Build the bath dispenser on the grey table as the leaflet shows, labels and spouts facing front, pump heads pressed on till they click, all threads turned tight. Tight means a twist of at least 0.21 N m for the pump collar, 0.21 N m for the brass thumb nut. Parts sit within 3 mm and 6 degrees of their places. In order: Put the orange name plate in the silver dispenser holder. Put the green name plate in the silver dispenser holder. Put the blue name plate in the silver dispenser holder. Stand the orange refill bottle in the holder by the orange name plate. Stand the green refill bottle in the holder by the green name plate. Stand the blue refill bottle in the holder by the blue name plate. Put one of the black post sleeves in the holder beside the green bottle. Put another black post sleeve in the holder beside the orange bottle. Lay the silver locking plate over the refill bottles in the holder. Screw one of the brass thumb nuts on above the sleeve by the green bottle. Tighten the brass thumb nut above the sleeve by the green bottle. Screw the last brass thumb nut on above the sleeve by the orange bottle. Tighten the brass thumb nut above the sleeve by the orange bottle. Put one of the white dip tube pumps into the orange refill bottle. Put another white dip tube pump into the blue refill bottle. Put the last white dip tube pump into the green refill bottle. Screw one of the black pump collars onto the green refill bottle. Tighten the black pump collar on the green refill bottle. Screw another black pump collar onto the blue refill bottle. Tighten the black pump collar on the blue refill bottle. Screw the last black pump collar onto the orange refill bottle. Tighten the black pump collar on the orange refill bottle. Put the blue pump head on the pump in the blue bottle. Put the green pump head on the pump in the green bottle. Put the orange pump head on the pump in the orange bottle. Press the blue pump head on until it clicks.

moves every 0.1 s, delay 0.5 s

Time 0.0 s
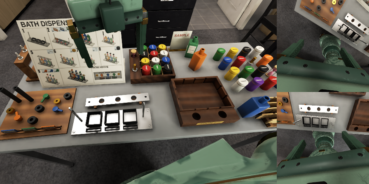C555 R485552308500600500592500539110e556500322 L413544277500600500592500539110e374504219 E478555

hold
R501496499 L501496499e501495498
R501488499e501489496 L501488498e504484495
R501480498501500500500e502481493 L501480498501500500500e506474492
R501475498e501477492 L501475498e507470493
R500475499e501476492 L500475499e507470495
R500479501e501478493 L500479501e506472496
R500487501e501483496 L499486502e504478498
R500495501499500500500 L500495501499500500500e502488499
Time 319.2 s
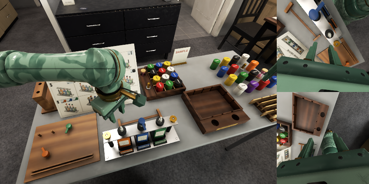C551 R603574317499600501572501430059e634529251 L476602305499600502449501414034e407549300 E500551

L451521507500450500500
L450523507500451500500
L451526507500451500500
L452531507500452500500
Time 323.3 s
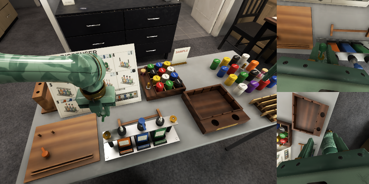C551 R603574317499600501572501430059e634529251 L467607310498600500599502512022e396544294 E500551

L561495496500495499500e560496503
L548505496500496499500e547504500
L531514497501498499500e529513499
L514514499501499498500
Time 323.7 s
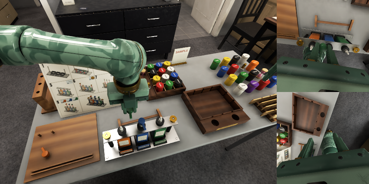C551 R603574317499600501572501430059e634529251 L493598309498600500598502519022e419535305 E500551

L505507500
hold
hold
L499506500
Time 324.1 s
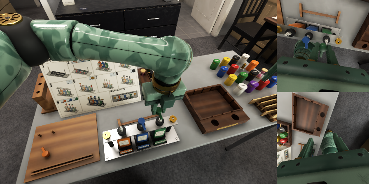C551 R603574317499600501572501430059e634529252 L515598308498600500597502525022e443534307 E500551

L499511500501501500500
L499512499
L500509499
L500507499
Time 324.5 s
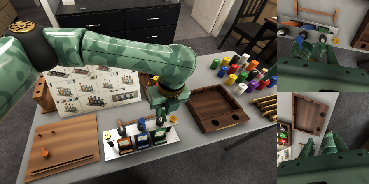C551 R603574317499600501572501430059e634529251 L518601308499600500597501525022e447537307 E500551

L500507500
L500509500
L499510500
L499509500
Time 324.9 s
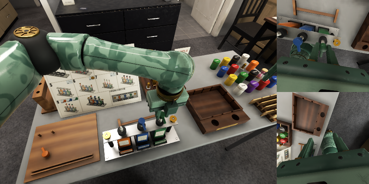C551 R603574317499600501572501430059e634529251 L517605308499600501597500524022e447539307 E500551

hold
hold
L500500500
hold
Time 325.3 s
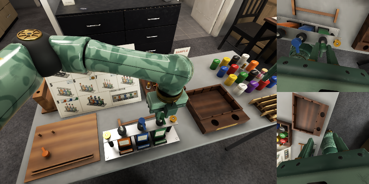C551 R603574317499600501572501430059e634529252 L518607308499600502597500524022e447541307 E500551

hold
hold
hold
hold
hold
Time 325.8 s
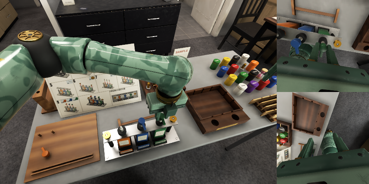C551 R603574317499600501572501430059e634529251 L518607308499600501597500524022e447541307 E500551

hold
hold
L500500500500500500512
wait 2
L500499499
L499493499
L497483499
L485478497500498501500
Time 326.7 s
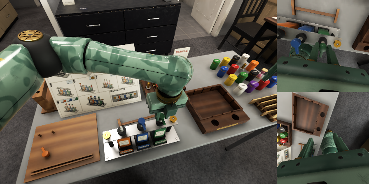C551 R603574317499600501572501430059e634529251 L518607308499600501597501524035e447541307 E500551

L465479492500495501500
L447486489500492500500
L438495488499491500500e440492496
L436503487499491501500e439500492
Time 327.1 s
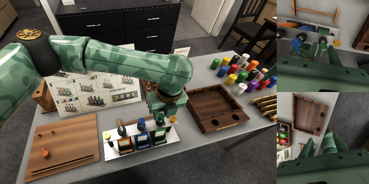C551 R603574317499600501572501430059e634529251 L517605308499600501597500524034e447541307 E500551

L436508487499491501500e439503486
L437511487499491501500e440505481
L437513486499491501500e439508475
L437516486499492501500
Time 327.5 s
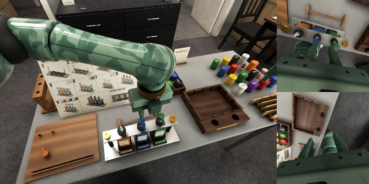C551 R603574317499600501572501430059e634529251 L502598304499600502595500532034e434532307 E500551

L438516487499492501500
L438518487500491501500
L438519487500491501500
L439521487499491501500
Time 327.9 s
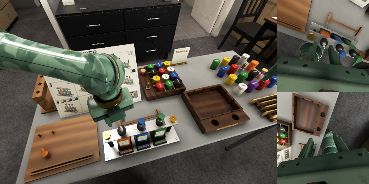C551 R603574317499600501572501430059e634528251 L476601299499600501590500544034e408533301 E500551

L440523488499492501500
L440525488500492501500
L441526488500492501500
L443529489500492501500
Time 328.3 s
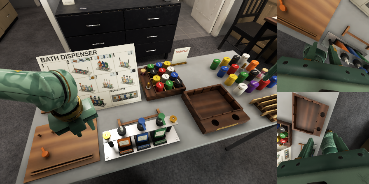C551 R603574317499600501572501430059e634529251 L450608293499600501584500555034e383538285 E500551

L446533490500492501500
L456534491500494500500
L470531494501496500500
L484522496
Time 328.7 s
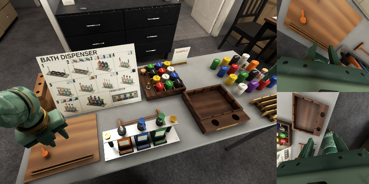C551 R603574317499600501572501430059e634529251 L425618288499600500577501564034e366543258 E500551

L494510498500499501500
hold
hold
L500509500
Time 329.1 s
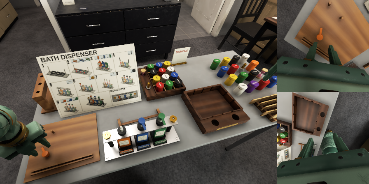C551 R603574317499600501572501430059e634529251 L405632283499600499570501571034e361544239 E500551

L501519500500499500500
L500522499
L500518499
L500510499
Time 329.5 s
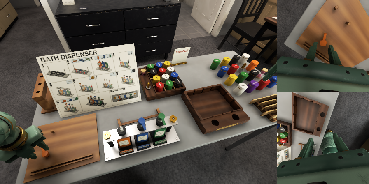C551 R603574317499600501572501430059e634529251 L402636282498600499569502572034e361544238 E500551

hold
L500500500
hold
L500500500500500500478
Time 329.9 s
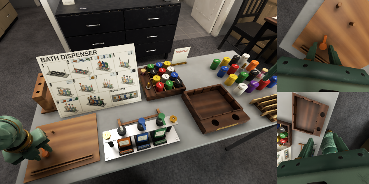C551 R603574317499600501572501430059e634529251 L402643282498600499569502573034e361546241 E500551

hold
hold
hold
L500497500500501500500
L504486501500505500500
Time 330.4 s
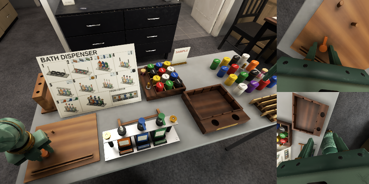C551 R603574317499600501572501430059e634529251 L402645282498600499569502573034e362547242 E500551

L510473502500513500500
L522465503500529500500
L532464504499543500500
L538467506499551500500e506497527
L540471507499553500500e509498535
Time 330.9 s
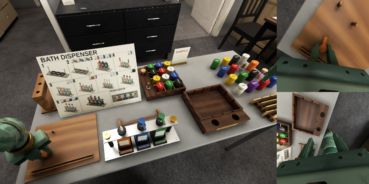C551 R603574317499600501572501430059e634529251 L402645282498600499569502572022e362547242 E500551

L540475506499553500500e511497539
L539477505499553500500
L539477506499552499500
L539479506499552499500
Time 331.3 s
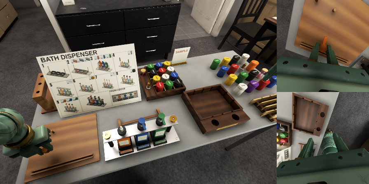C551 R603574317499600501572501430059e634529252 L411632284498600500591502542022e362545243 E500551

L539480506500552499500
L539481506500552500500
L538482507500552500500
L538483507500552499500
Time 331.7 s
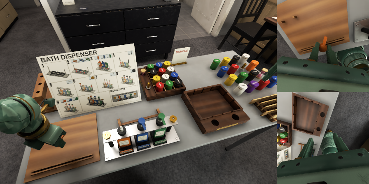C551 R603574317499600501572501430059e634529251 L427621287498600499594502466022e366544259 E500551

L539483506500552499500
L539484506500552499500
L539485506500552499500
L538487506500552499500
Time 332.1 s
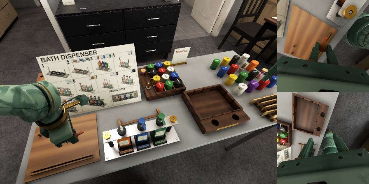C551 R603574317499600501572501430059e634529251 L444612290498600500545501410022e376542276 E500551

L538489506500552499500
L537491506500550499500
L530496505500541498500
L521501503501529498500
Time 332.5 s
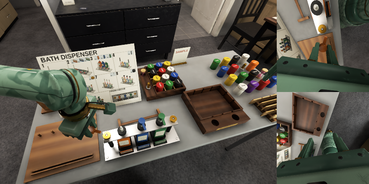C551 R603574317499600501572501430059e634529251 L460605294498600500470500405022e390540291 E500551

L510502502501515499500
L503500501
hold
L500500499500500500500
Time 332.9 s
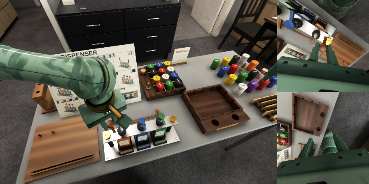C551 R603574317499600501572501430059e634529251 L476600297498600500413499451022e405541300 E500551

L500501499
L500506500
L499510500
L499511500
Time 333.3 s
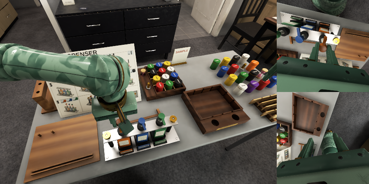C551 R603574317499600501572501430059e634529251 L482600298500600501403500476022e410543302 E500551

L500508500
L500507500
L500507500
L499508500
L499509500
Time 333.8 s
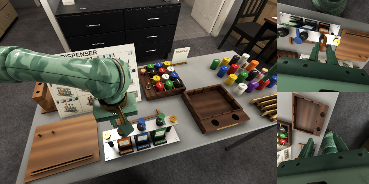C551 R603574317499600501572501430059e634529251 L482603298499600501403499476022e410545302 E500551

hold
L499506500
L499504500
hold
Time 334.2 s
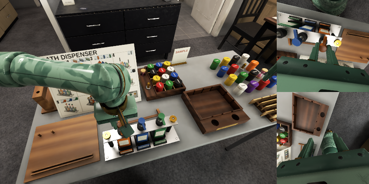C551 R603574317499600501572501430059e634529252 L482606298500600501403500476022e410548302 E500551

L500500500500500500500
hold
hold
hold
L500500500500500500512
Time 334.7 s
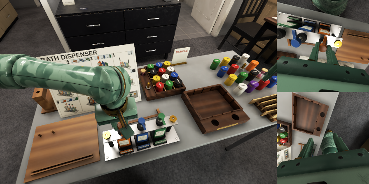C551 R603574317499600501572501430059e634529252 L482607298500600501403500476022e410549302 E500551

hold
hold
hold
L499499499
L499492499
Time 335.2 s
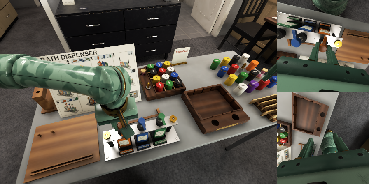C551 R603574317499600501572501430059e634529251 L482607298500600501403500476022e410549301 E500551

L498483500
L488475504
L475469509
L463468513
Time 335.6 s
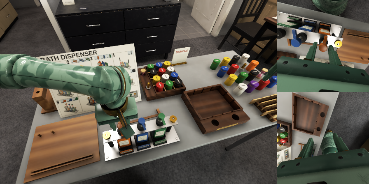C551 R603574317499600501572501430059e634529251 L482607298500600501403500476034e410549301 E500551

L456469516
L453473517
L452477517500500501500
L457486515
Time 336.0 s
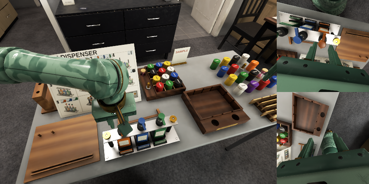C551 R603574317499600501572501430059e634529251 L480601299500600501403500476034e408544301 E500551

L466496512
L480501507
L492501503
hold
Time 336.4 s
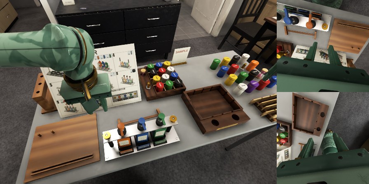C551 R603574317499600501572501430059e634529251 L463588305500600501403501476034e392536292 E500551

hold
L505493499500490500500
L511486498500479500500
L519487497500467500500
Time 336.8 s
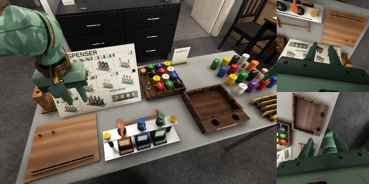C551 R603574317499600501572501430059e634529251 L449585309500600501403500476034e382535283 E500551

L524492496500457500500
L527496495500451500500
L527499495500449500500
L527502495500450500500
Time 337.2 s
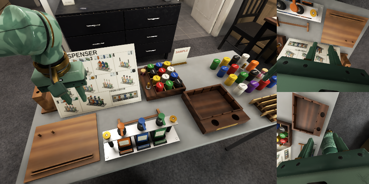C551 R603574317499600501572501430059e634529251 L449584309500600501404500471034e382534283 E500551

L527503495500450500500
L528504495500449500500
L527505495500449500500
L527506495500450499500
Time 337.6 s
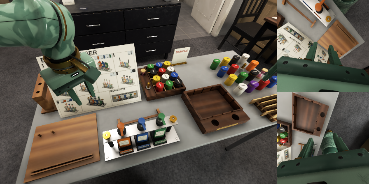C551 R603574317499600501572501430059e634529251 L459581308499600501436500423034e389525289 E500551

L527507495500450499500e529485507
L527508495500449499500e531486506
L527509495500449499500e533487505
L527510495500450499500
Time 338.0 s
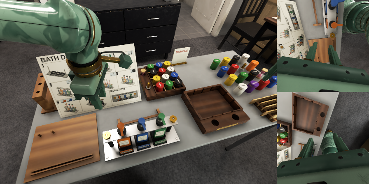C551 R603574317499600501572501430059e634529251 L470582307498600501504501400034e401516294 E500551

L527512495500450499500
L527515496500450500500
L526517496500452500500
L521519496500461499500
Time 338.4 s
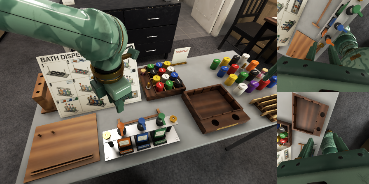C551 R603574317499600501572501430059e634529251 L482585305498600501570502429034e414509297 E500551

L514519497501473499500
L507513498500486499500
L502505499500495499500
hold
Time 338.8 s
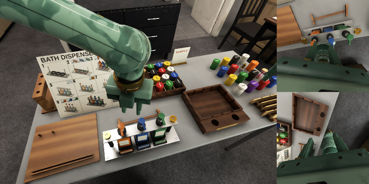C551 R603574317499600501572501430059e634529251 L493591304498600500600502494034e430503298 E500551

hold
L500508499500500500500
L501517500
L501520500
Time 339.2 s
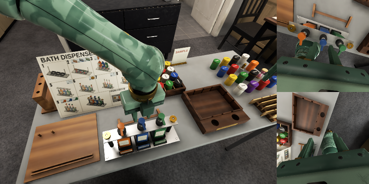C551 R603574317499600501572501430059e634529251 L500598303499600500593501536034e441503299 E500551

L500517500
L499510500
hold
hold
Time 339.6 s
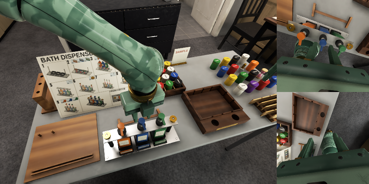C551 R603574317499600501572501430059e634529251 L500599303499600500593500537034e441504299 E500551

L500499499
L500499499500499500482
hold
hold
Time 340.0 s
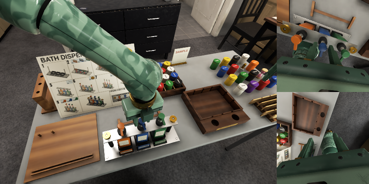C551 R603574317499600501572501430059e634529251 L500606303499600500593501537034e443508301 E500551

L500500500
L500500500500501500500
L500500500500506500500
L500500500500511500500
L500500500500509500500
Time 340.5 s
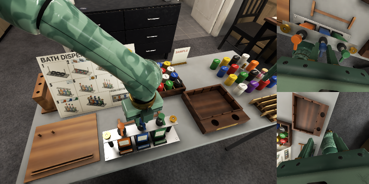C551 R603574317499600501572501430059e634529251 L500606303499600500593501537023e443508301 E500551

hold
hold
L500500500500500500512
hold
hold
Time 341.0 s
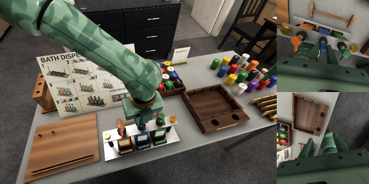C551 R603574317499600501572501430059e634529251 L500606303499600500595501530023e443509301 E500551

hold
L499498499
L498486499
L494473500
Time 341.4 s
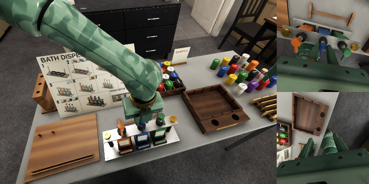C551 R603574317499600501572501430059e634529251 L500606303499600500596501527035e442509301 E500551

L478463501
L460461501
L447463502500500500500
L443468503
L449480502
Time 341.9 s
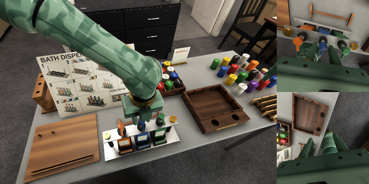C551 R603574317499600501572501430059e634529251 L500603303499600500596501527035e441508301 E500551

L460492501
L477499501
L491500501500500501500
hold
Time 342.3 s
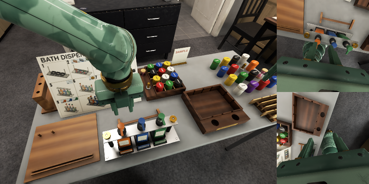C551 R603574317499600501572501430059e634529251 L483587303500600501596500527035e424498294 E500551

L500500499
hold
hold
hold
